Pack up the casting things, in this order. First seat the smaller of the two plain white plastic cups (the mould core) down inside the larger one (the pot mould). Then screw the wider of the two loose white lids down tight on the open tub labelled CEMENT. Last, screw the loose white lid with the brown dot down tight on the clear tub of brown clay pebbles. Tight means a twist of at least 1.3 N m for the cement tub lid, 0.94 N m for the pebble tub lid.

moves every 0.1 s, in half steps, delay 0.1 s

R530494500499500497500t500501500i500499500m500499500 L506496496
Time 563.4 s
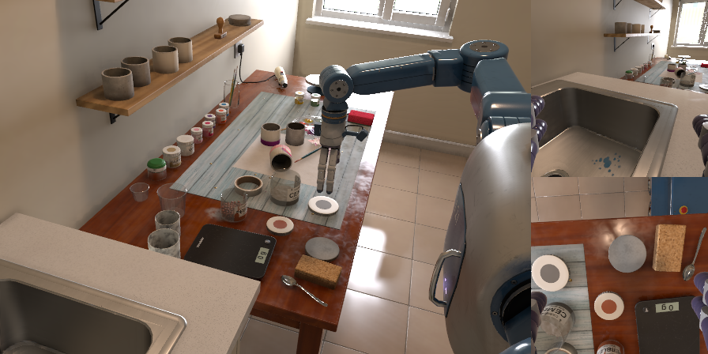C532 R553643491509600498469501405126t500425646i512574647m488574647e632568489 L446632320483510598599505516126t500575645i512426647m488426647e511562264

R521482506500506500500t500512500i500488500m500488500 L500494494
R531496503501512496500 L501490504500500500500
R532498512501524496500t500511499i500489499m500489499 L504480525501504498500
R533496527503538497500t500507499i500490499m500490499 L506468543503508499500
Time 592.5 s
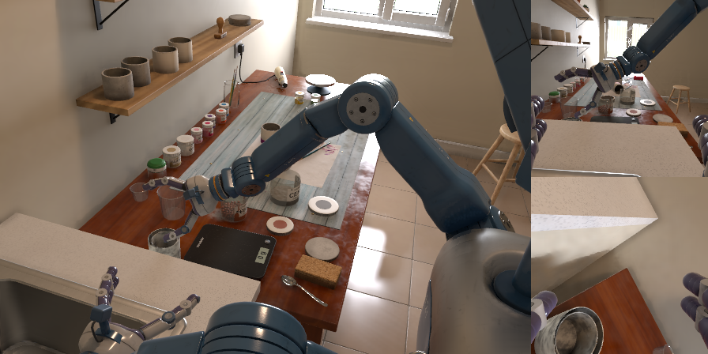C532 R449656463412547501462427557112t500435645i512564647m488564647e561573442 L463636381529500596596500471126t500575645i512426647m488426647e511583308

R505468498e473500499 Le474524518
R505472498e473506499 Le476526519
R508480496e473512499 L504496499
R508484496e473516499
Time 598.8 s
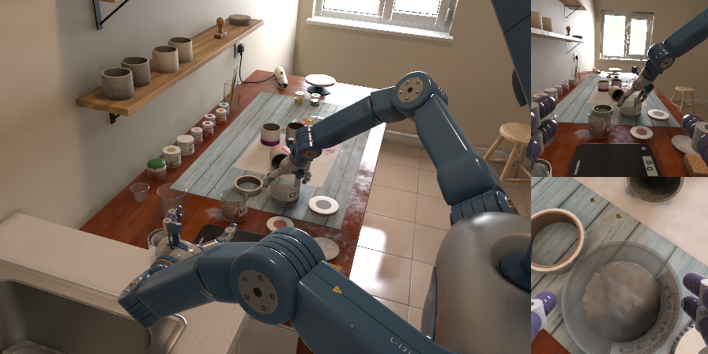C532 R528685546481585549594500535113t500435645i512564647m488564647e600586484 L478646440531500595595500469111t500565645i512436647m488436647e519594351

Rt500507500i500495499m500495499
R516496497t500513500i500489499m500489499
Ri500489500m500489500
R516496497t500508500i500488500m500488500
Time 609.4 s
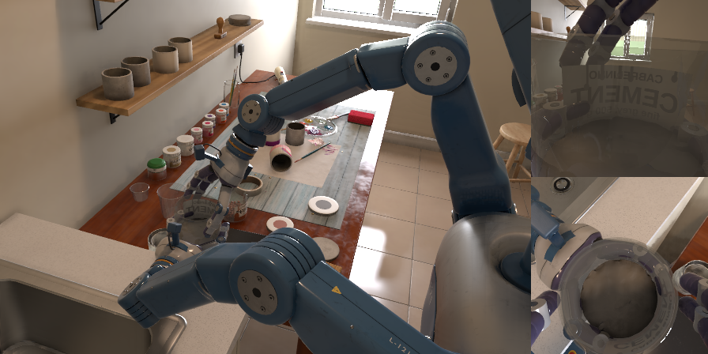C532 R477633433451585481462499593107t500438646i512561647m488561647e579544420 L478646440531500595595500469066t500549644i512467646m488466646e518594351

hold
hold
hold
hold
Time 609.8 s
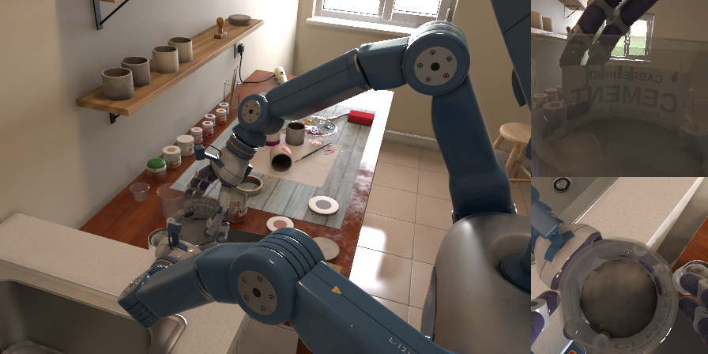C532 R477633433451585481462499593107t500438646i512561647m488561647e579544420 L478646440531500595595500469066t500549644i512467646m488466646e518594351

R505488498t500497500i500503500m500503500
R504478499
R506464502
R508456507500496500500
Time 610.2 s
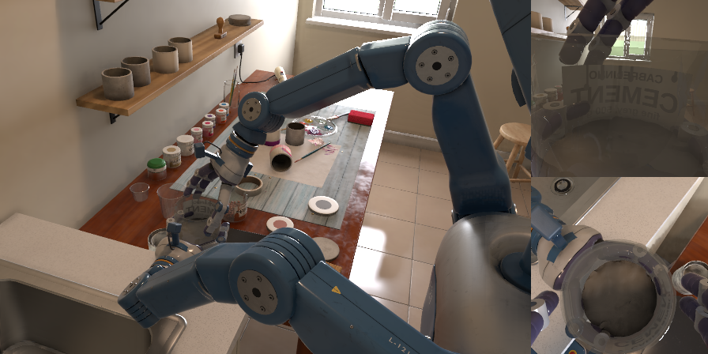C532 R477631433451585481463499593111t500435646i512563647m488563647e580544420 L478646440531500595595500469066t500549644i512467646m488466646e518594351

R512454519503490499500
R515462535508484496500
R521476552510478495500
R527492567511472493500
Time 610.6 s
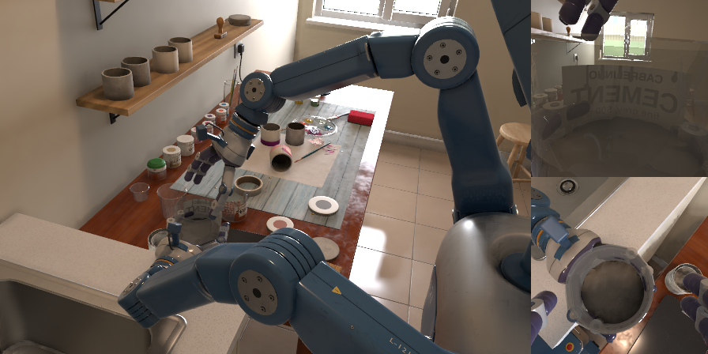C532 R479623438453586480457498590112t500434646i512564647m488564647e583543424 L478646440531500595595500469066t500549644i512467646m488466646e518594351

R530504575511468493500
R535510579513466494500
R543520575515468495500
R550530574513468494500
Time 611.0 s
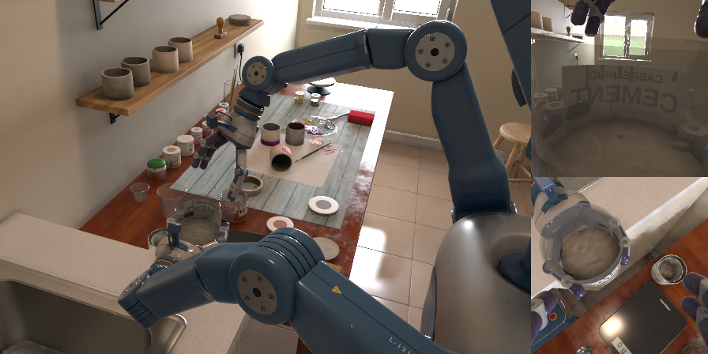C532 R484623452461589477438493578112t500434646i512564647m488564647e585546438 L478646440531500595595500469066t500549644i512467646m488466646e518594351

R557540570513470494500
R564546570513472494500
R569552568514472492500
R573554569514472492500
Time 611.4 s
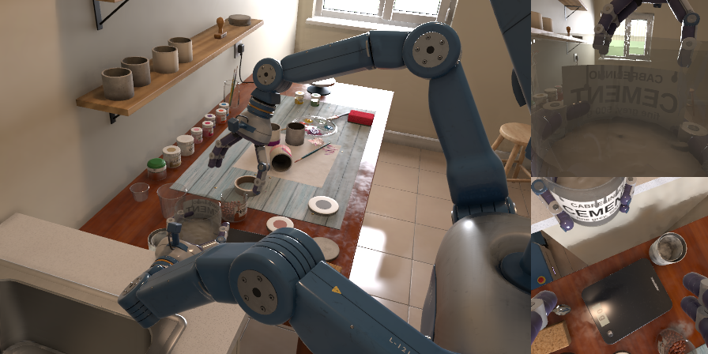C532 R495631467469592477422490561112t500434646i512564647m488564647e589551451 L478646440531500595595500469066t500549644i512467646m488466646e518594351

R571552568513472494500
R573552569513472494500
R573552567512474491500
R575554568512472491500
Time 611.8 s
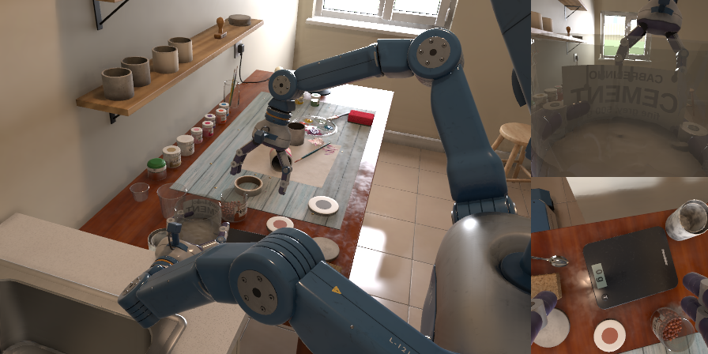C532 R508643482477595479410488543112t500434646i512564647m488564647e597558464 L478646440531500595595500469066t500549644i512467646m488466646e518594351

R575552568514472492500
R576552566514472492500
R578554567514472492500
R576552566511472493500
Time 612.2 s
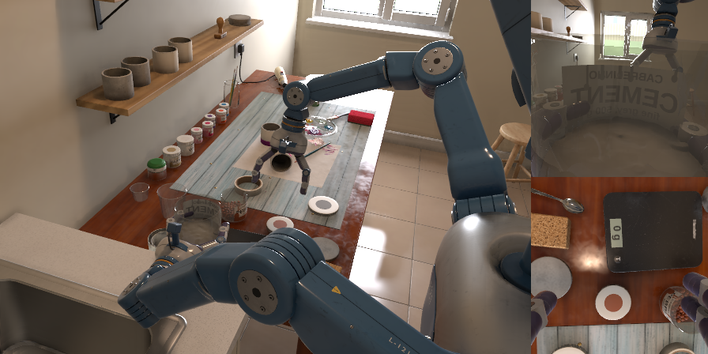C532 R522654496486597483403490523112t500434646i512564647m488564647e605568474 L478646440531500595595500469066t500549644i512467646m488466646e518594351

R577550564511472493500
R579550565511472493500
R579550565514472492500
R579552565514472492500
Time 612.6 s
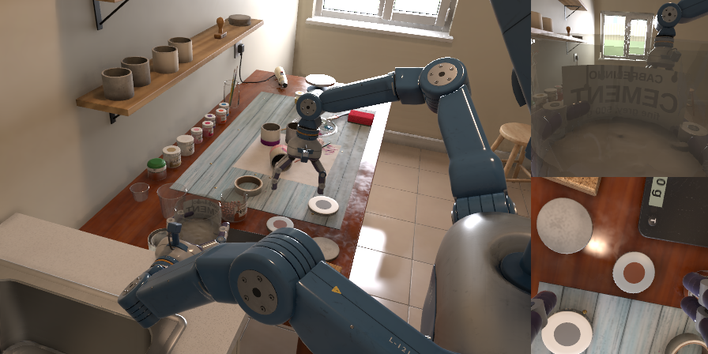C532 R535666510492599488400492502112t500434646i512564647m488564647e613579482 L478646440531500595595500469066t500549644i512467646m488466646e518594351

R579550563511472493500
R580550561511472493500
R575550557511476493500
R568548548508482495500
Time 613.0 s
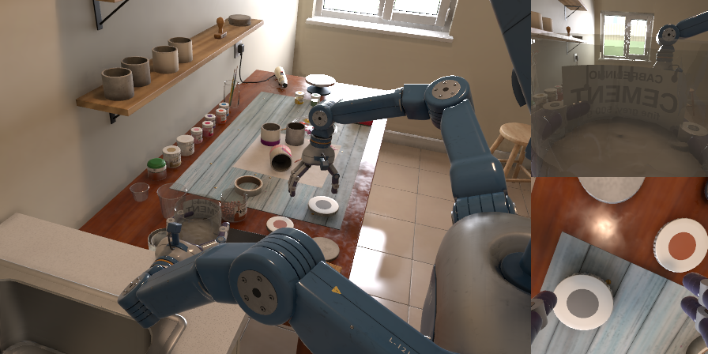C532 R549678524498600495402497481112t500434646i512564647m488564647e620591487 L478646440531500595595500469066t500549644i512467646m488466646e518594351

R555542537505488498500
R545534527
R535522515503498499500
R527512508
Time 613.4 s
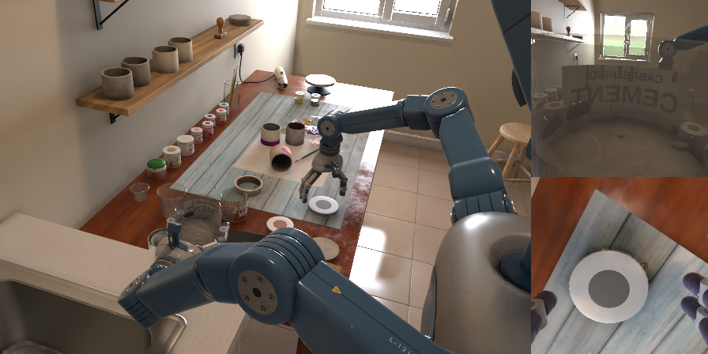C532 R558688534500600498404499472112t500434646i512564647m488564647e621597489 L478646440531500595595500469066t500549644i512467646m488466646e518594351

R520502499
hold
hold
hold
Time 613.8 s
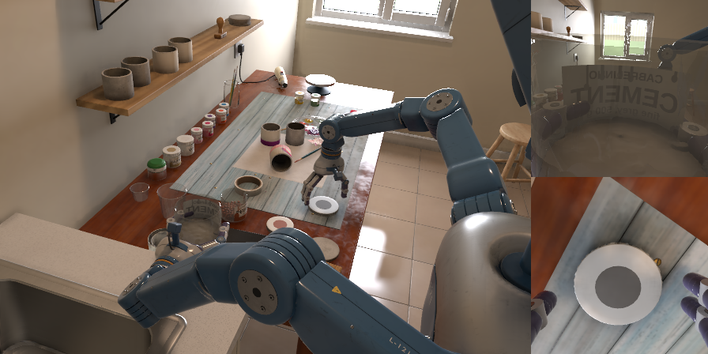C532 R559691536500600499404500471112t500434646i512564647m488564647e620598489 L478646440531500595595500469066t500549644i512467646m488466646e518594351

hold
hold
hold
hold
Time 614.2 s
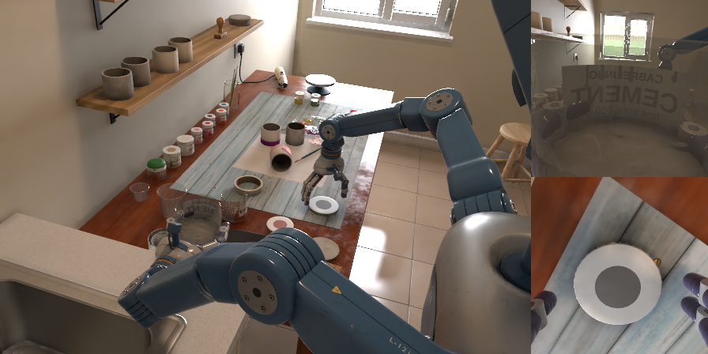C532 R559691536500600499404500471112t500434646i512564647m488564647e620598489 L478646440531500595595500469066t500549644i512467646m488466646e518594351

hold
hold
R517496494
R517504495
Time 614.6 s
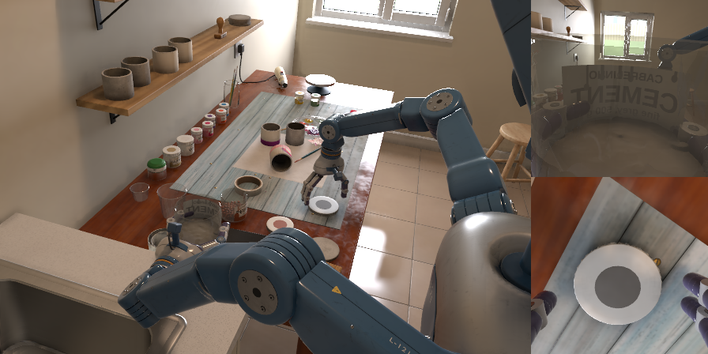C532 R559691536500600499404500471112t500434646i512564647m488564647e620598489 L478646440531500595595500469066t500549644i512467646m488466646e518594351

R517512495
R517516495502500501500
R514516497
R515516495
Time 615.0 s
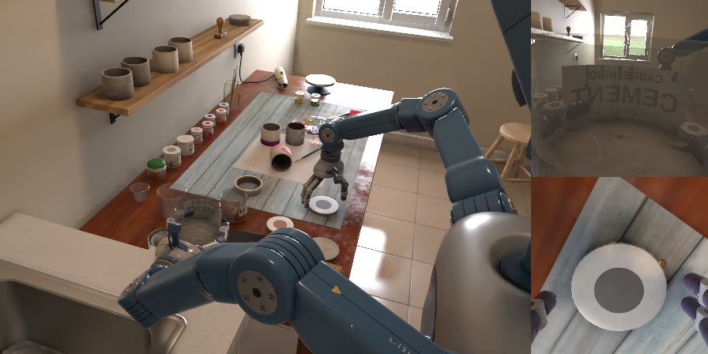C532 R559695537500600499404500471112t500434646i512564647m488564647e618598489 L478646440531500595595500469066t500549644i512467646m488466646e518594351

R514510492
R514504492
hold
hold
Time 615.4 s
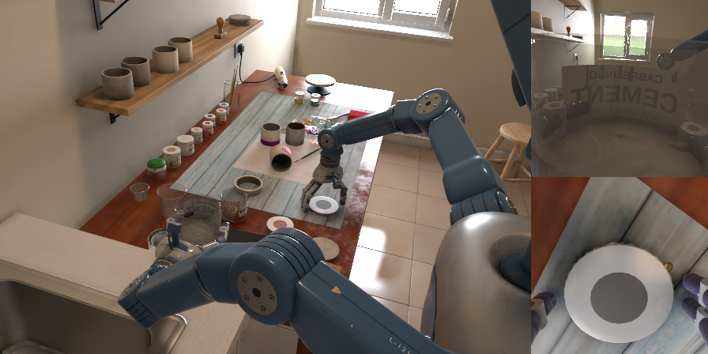C532 R559699537500600500404500471112t500434646i512564647m488564647e615598489 L478646440531500595595500469066t500549644i512467646m488466646e518594351

hold
hold
hold
hold
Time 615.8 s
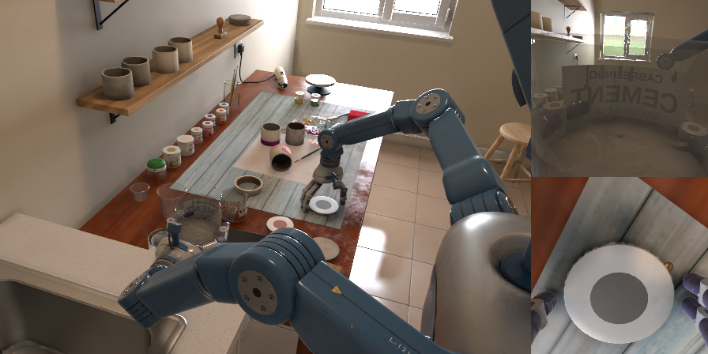C532 R559699537500600500404500471112t500434646i512564647m488564647e615598489 L478646440531500595595500469066t500549644i512467646m488466646e518594351

hold
hold
hold
hold
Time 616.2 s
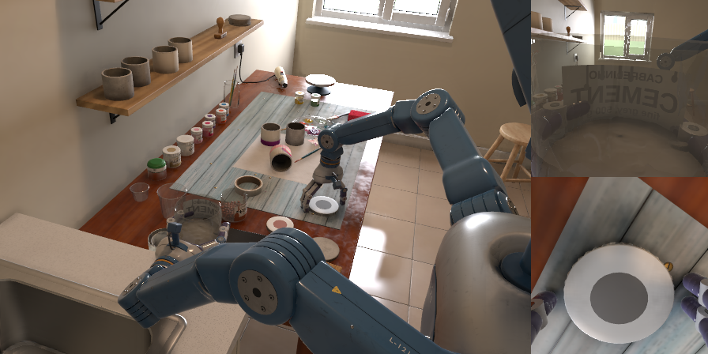C532 R559699537500600500404500471112t500434646i512564647m488564647e615598489 L478646440531500595595500469066t500549644i512467646m488466646e518594351

Rt500507500i500495500m500495500
Rt500513500i500489500m500489500
Ri500489500m500489500
Ri500489500m500489500
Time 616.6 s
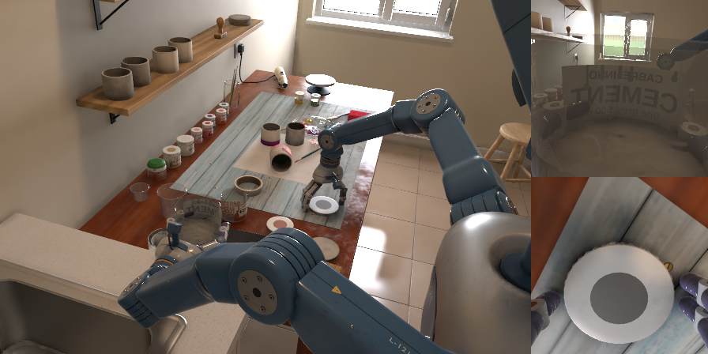C532 R559699537500600500404500471102t500440646i512559647m488559647e615598489 L478646440531500595595500469066t500549644i512467646m488466646e518594351

Rt500501500i500496500m500496500
Rt500502501i500495501m500495501
Rt500513502i500489501m500489501
Rt500522500i500484500m500483500
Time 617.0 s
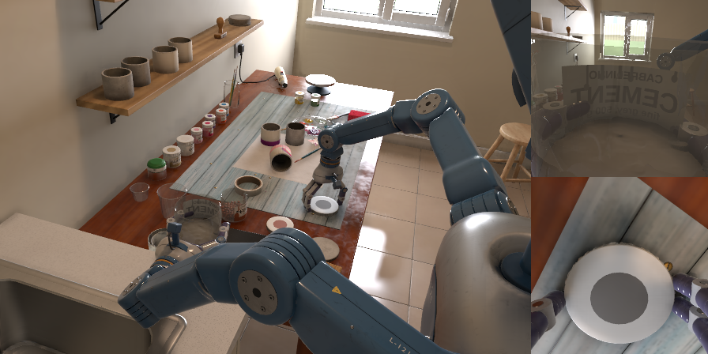C532 R559699537500600500404500471093t500444646i512553647m488553647e615598489 L478646440531500595595500469066t500549644i512467646m488466646e518594351

Rm500484500
Rt500525498i500480499m500479499
Rt500525498
hold
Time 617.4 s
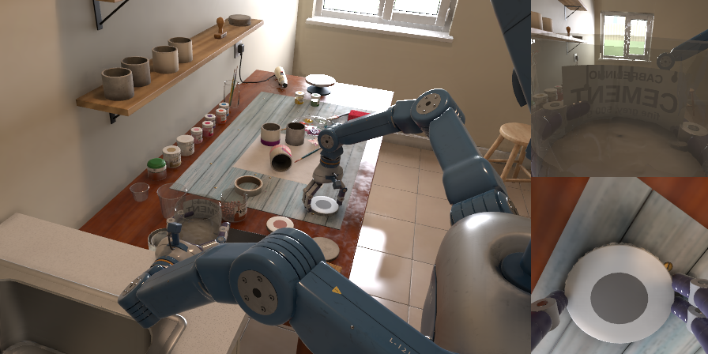C532 R559699537500600500404500471089t500446646i512552647m488552647e615598489 L478646440531500595595500469066t500549644i512467646m488466646e518594351

hold
hold
hold
hold
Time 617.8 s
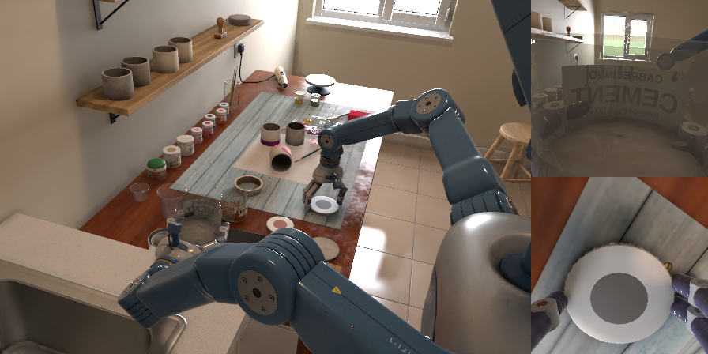C532 R559699537500600500404500471089t500446646i512551647m488552647e615598489 L478646440531500595595500469066t500549644i512467646m488466646e518594351

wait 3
R515484493
R514474492
R511458487
R506444477
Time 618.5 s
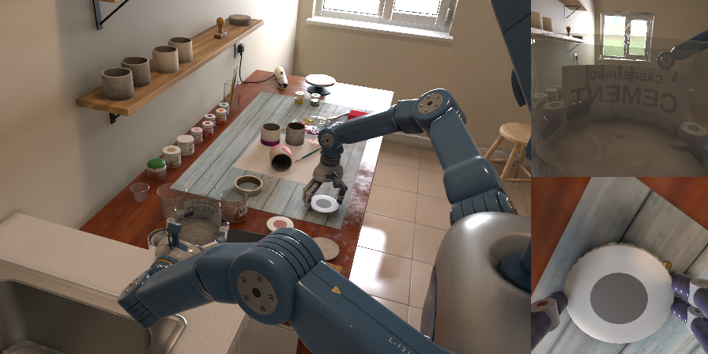C532 R559697537500600500404500471089t500446646i512551647m488552647e616598489 L478646440531500595595500469066t500549644i512467646m488465646e518594351

R498428465
R489420455500502500500
R478420445498504499500
R467424439497504501500
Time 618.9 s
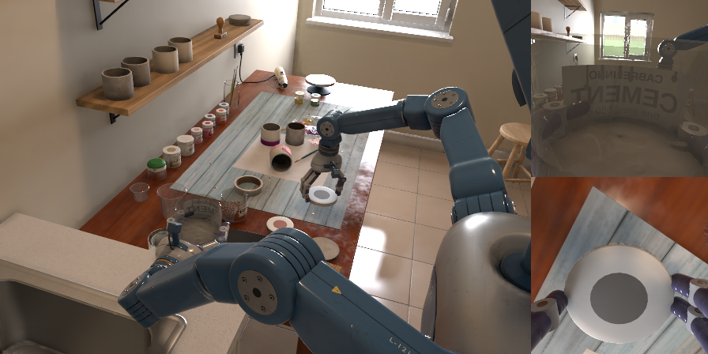C532 R555685532499600500404500471089t500446646i512551647m488552647e622596488 L478646440531500595595500469066t500549644i512467646m488465646e518594351

R458428434
R454432432499502502500
R453434432
R451434431497504501500
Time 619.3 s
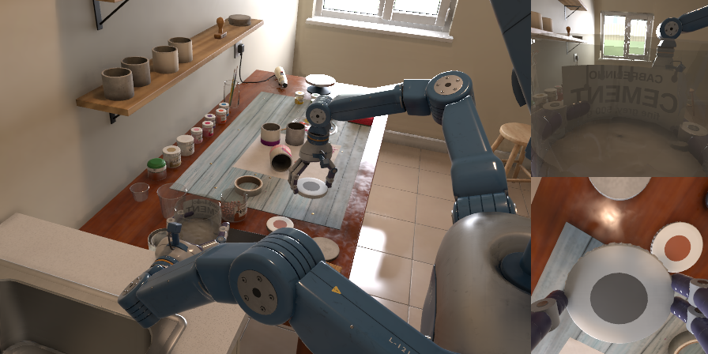C532 R544670520499600501404499473089t500446646i512551647m488552647e617584485 L478646440531500595595500469066t500549644i512467646m488466646e518594351

R448434432
R446436433
R441434434499502504500
R439434433
